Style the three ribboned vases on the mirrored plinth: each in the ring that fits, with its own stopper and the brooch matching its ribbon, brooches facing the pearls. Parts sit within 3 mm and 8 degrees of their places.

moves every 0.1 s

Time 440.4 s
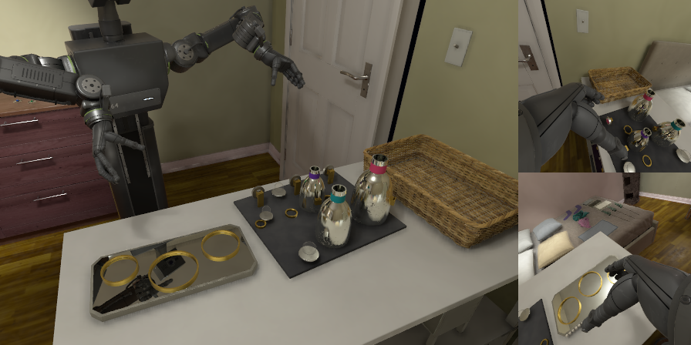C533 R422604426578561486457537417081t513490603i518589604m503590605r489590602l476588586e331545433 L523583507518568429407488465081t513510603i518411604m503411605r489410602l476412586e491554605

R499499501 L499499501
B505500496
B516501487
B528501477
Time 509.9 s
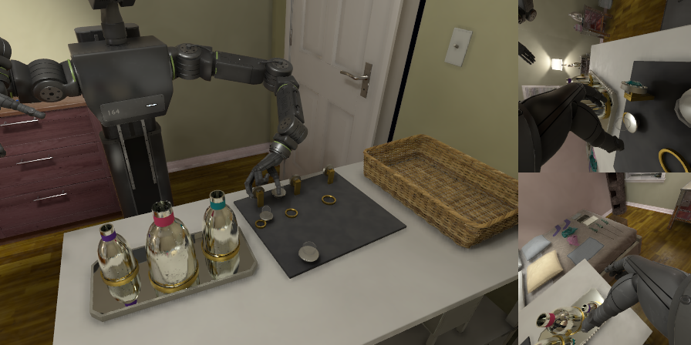C533 R382573404577561479450537422081t513490603i518589604m503590605r489590602l476588586e290561446 L505645449509581442599501515068t512501604i520421605m506421605r492466555l482467550e517589547

hold
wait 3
L499499500
L499500499
hold
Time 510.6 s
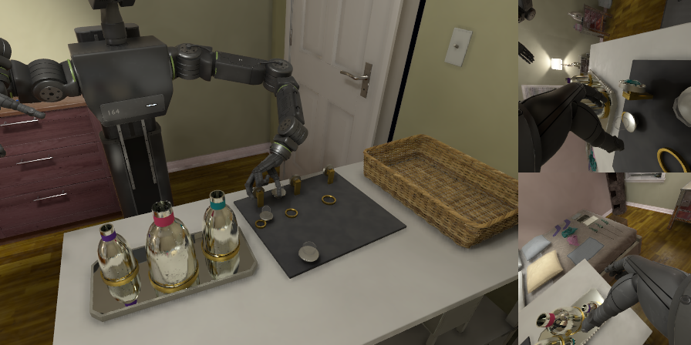C533 R382573404577561479450537422081t513490603i518589604m503590605r489590602l476588586e290561446 L505646449509581442599500515068t512501604i520421605m506421605r492466555l482467550e517589546

hold
hold
L499505497t500497500i500503500m500503500
L499511493t500491500i500508500m500509500
L500517488t500488500i500512500m500512500e499506483
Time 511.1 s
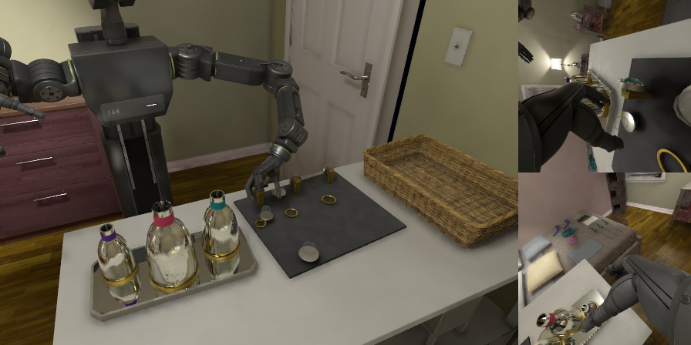C533 R382573404577561479450537421081t513490603i518589604m503590605r489590602l476588586e290561446 L505648448509581442599500515061t512498604i520425605m505424605r492466555l482467550e517590545

L501520487501500499500t500488500i500512500m500512500
L501517488t501497500i500501500m500501500
L501513491t501491499i499504499m500504499r500500499l501500499
L501507495t500498500i500502500m500502500r500501500l501500500
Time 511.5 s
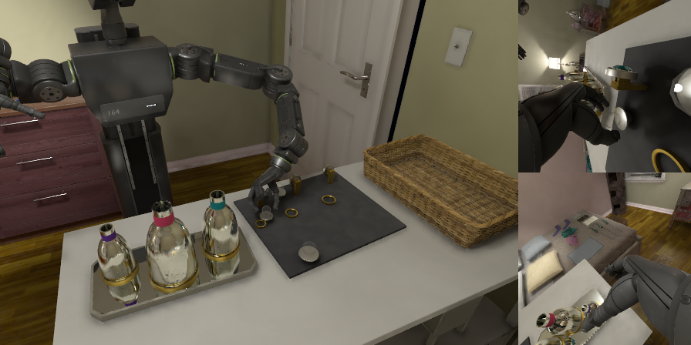C533 R382573404577561479450537422081t513490603i518589604m503590605r489590602l476588586e290561446 L505654443509581443599500515042t513488604i520433605m506433605r492466555l482467550e516593539

Lt500496500i500504500m500503500
Lt500490498i500507499m500507499r500500498l500499499
Lt500497500i500501500m500501500r500499500l500499500
Lt500503500i500498500r500500501l500500501
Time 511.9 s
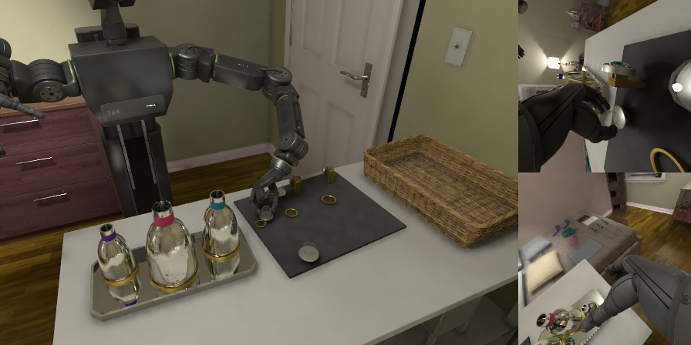C533 R382573404577561479450537421081t513490603i518589604m503590605r489590602l476588586e290561446 L505655442509581443599500515027t513479603i520440605m505439604r492466554l482467549e516593538

Lt500506501m500497501
Lt500502500i500499500m500500501
Lt500494500i500506500m500506500
Lt500488500i500511500m500512500
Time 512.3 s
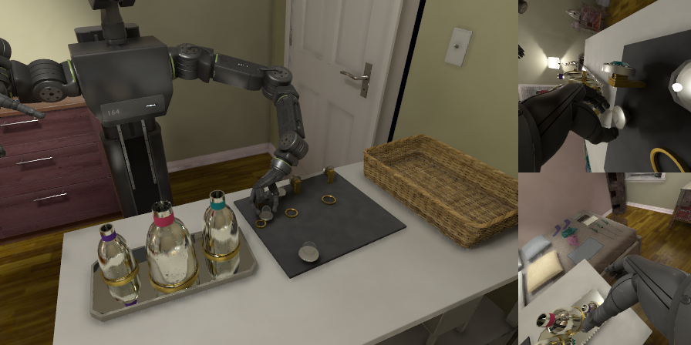C533 R382573404577561479450537422081t513490603i518589604m503590605r489590602l476588586e290561446 L505655442509581443599499515032t513483604i520438605m505438606r492467556l482467550e516593538

Lt500489500i500511500m500511499
Lt500497500i500504500m500505500
Lt500496499i500500499m500501499l500500499
Lt501490497i499502499m499503498r500500498l500500498
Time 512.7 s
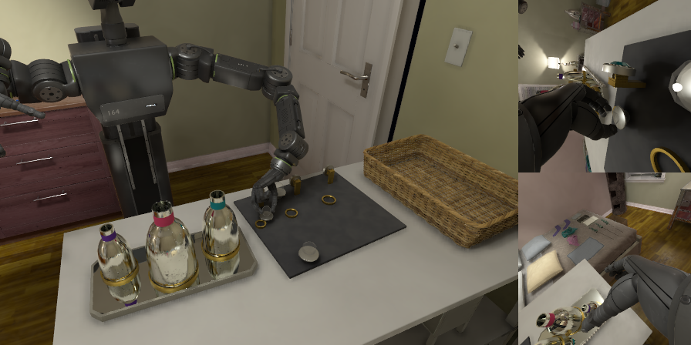C533 R382573404577561479450537422081t513490603i518589604m503590605r489590602l476588586e290561446 L505655443509581443599499515021t512479605i520444605m506445606r492467556l482467550e516593538

Lt502484495i499505498m499506497
Li499507498r500500497l501500498
L499497501t501486496i499508498m500508497l501500498
L499493501r500500498
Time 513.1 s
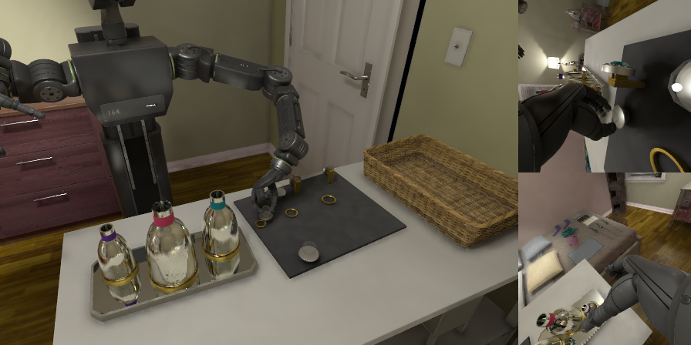C533 R382573404577561479450537421081t513490603i518589604m503590605r489590602l476588586e290561446 L505655443509581443599499515019t513476604i520444605m505445605r492467553l483467548e516593538

L499488501r500500498l500500498
L499483501
L499482500r500500498l500500498
L500484500
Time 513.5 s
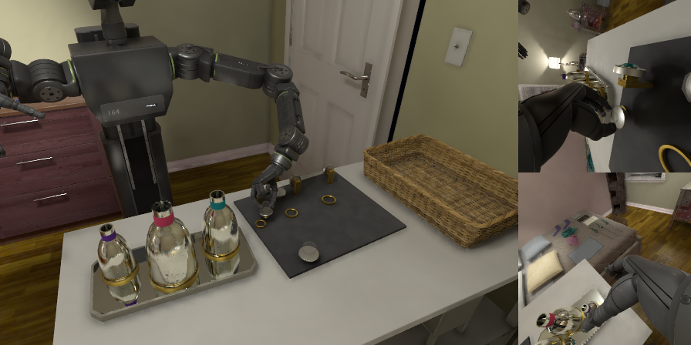C533 R382573404577561479450537421081t513490603i518589604m503590605r489590602l476588586e290561446 L505650443510581443599499515019t513476604i520444605m505445605r492467551l483467546e517591539

L500489501r500500498l500499498
hold
L499497501
Lr499499499l500499499
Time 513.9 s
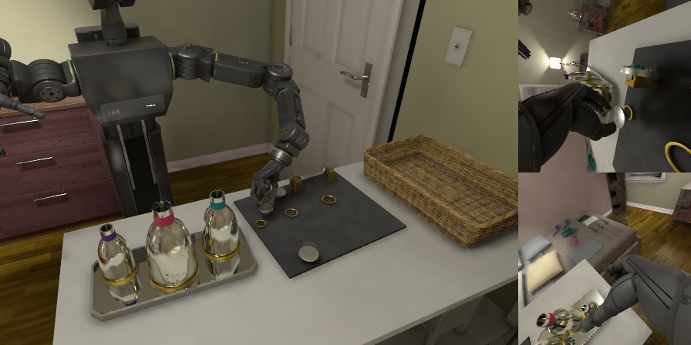C533 R382573404577561479450537422081t513490603i518589604m503590605r489590602l476588586e290561446 L505647443509581443599499515019t513476604i520444605m505445605r492467549l482466544e517590540

hold
hold
L497494500
L492487500r500499499
L479477498
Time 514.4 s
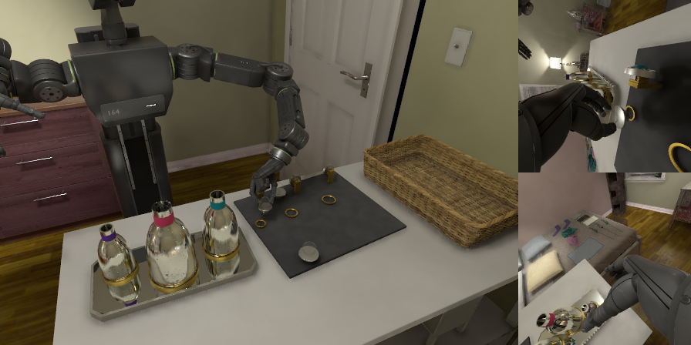C533 R382573404577561479450537422081t513490603i518589604m503590605r489590602l476588586e290561446 L504646442509581443599499515019t513476604i520444605m505445605r491466548l482465543e517590540

L466470496
L454465494e502484496
L447462492e502481492
L443462491
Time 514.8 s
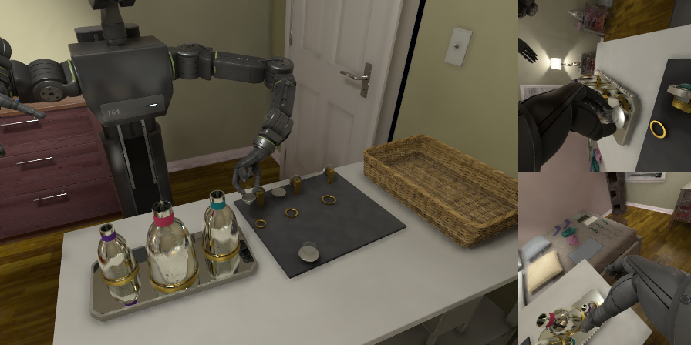C533 R382573404577561479450537422081t513490603i518589604m503590605r489590602l476588586e290561446 L491635440510581443599499516019t513476604i520444605m505445605r492465547l482465543e518585539

L441462490
L441463489
L441465487
L440469483e494482461
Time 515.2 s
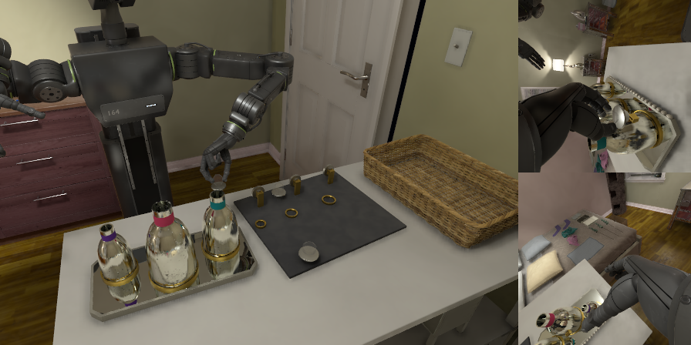C533 R382573404577561479450537422081t513490603i518589604m503590605r489590602l476588586e290561446 L471622436510581443599499516019t513476604i520444605m505445605r492465547l482465543e517579531

L440473477e490481455
L442480470e484483447
L445487463e477487441
L447492458e471490439
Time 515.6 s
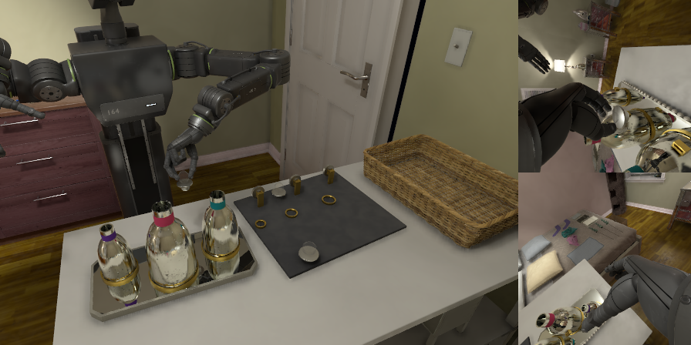C533 R382573404577561479450537422081t513490603i518589604m503590605r489590602l476588586e290561446 L451615426510581443599499515019t513476604i520444605m505445605r492465547l482465543e512573514

L448494456499500501500e466493440
L448495455e462496443
L449495455e458498446
L451495457t500486496i499508498r500499500e456500451
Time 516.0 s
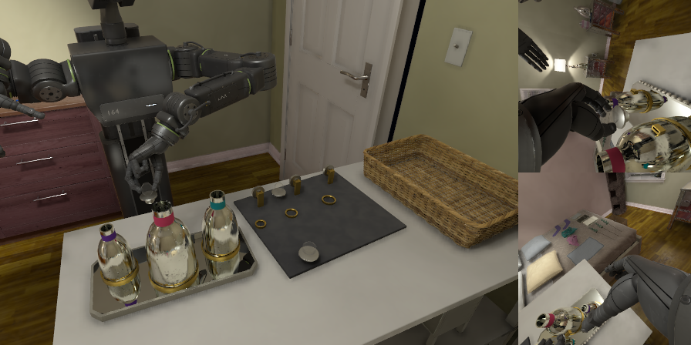C533 R382573404577561479450537422081t513490603i518589604m503590605r489590602l476588586e290561446 L433613410509582443599499515019t513476604i520444605m505445605r492465547l482465543e500570494

L455495460e456501457
L462497467e460502465
L469498473e466501474
L478500481e474504481
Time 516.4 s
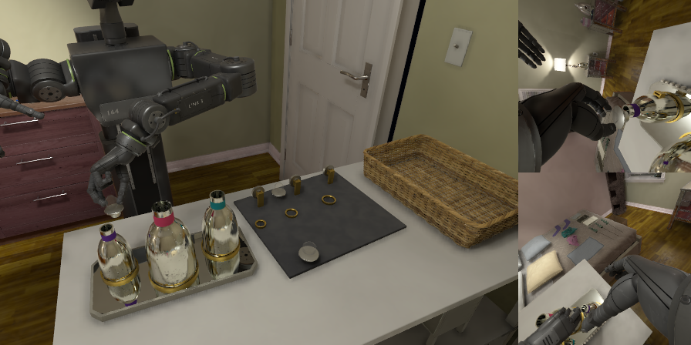C533 R382573404577561479450537422081t513490603i518589604m503590605r489590602l476588586e290561446 L418612398509582443599499515019t512476604i520444605m505445605r492464547l482465543e486570481

L486502487e482503488
L493506494e490506493
L497509499
L500508501
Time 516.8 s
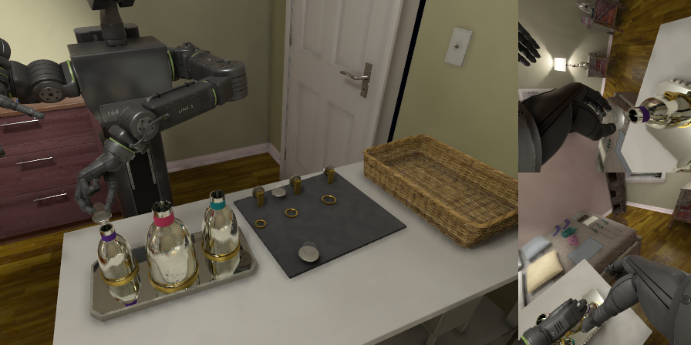C533 R382573404577561479450537422081t513490603i518589604m503590605r489590602l476588586e290561446 L414614394509581442599500515019t512476604i520444605m505445605r492464547l482465543e481572478

hold
hold
hold
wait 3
L502499502
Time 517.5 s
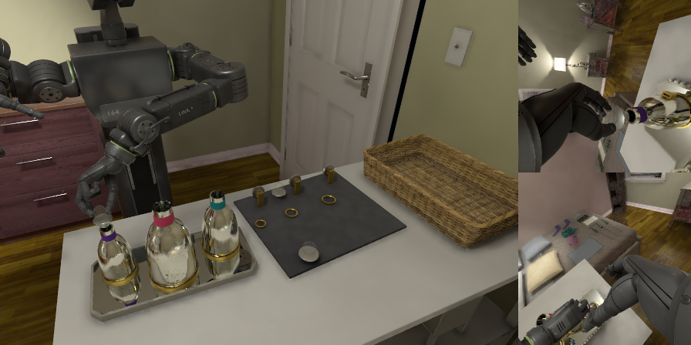C533 R382573404577561479450537422081t513490603i518589604m503590605r489590602l476588586e290561446 L414615394509581442599500515019t512476604i520444605m505445605r492464547l482465543e481572478

hold
hold
hold
hold
L501501501501500501500
